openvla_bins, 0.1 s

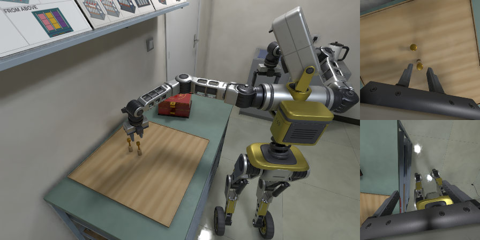R 479 -196 1085, -2 78 62, 100 5 -4, 110. L -222 88 970, -14 66 74, 82 -35 46, 36. Base. Camera 1664, 2 -78 -62

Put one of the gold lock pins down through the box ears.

128 128 128 128 128 128 255 128 134 133 128 128 128 84 128 128 128
